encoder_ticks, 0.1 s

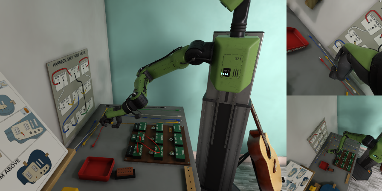R joints -20 62 118 -88 82, 379 -520 901, 1 -37 -93, 54 -78 31, 10, tips 17 29 107, 18 65 108, 6 44 74, -10 40 66. Torso joints 713. Base. Camera 1025 8 1412, -82 -42 -38, -45 90 -2
1819,2754,3392,1048,2977,10,17,29,107,18,65,108,6,44,74,-10,40,66,713,0,0,2048

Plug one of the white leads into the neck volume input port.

1825,2756,3333,1008,2932,10,17,29,107,18,65,108,6,44,74,-10,40,66,713,0,0,2048
